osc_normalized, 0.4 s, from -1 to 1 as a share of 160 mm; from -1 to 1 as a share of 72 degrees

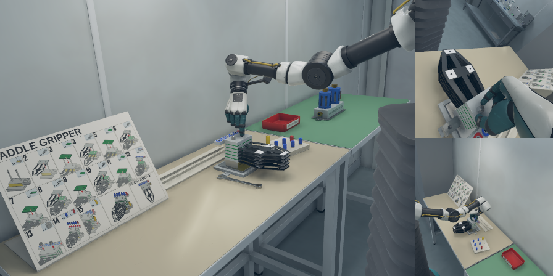R 521 -389 979, 0 1 -100, 2 100 1, 10, tips 14 30 124, 15 65 125, 7 45 65, -10 42 58, -22 41 52. Base. Camera 383 853 1394, 20 -92 -33, -98 -19 -7

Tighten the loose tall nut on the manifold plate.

[-0.003, 0.006, -0.006, 0.002, 0.001, 0.008, 0.94, 0.007, 0.026, 0.000, 0.005, -0.030, 0.001, -0.006, -0.015, 0.055, 0.001, -0.012, 0.049, 0.004, -0.009, 0.051, 0.000, 0.000, 0.000]
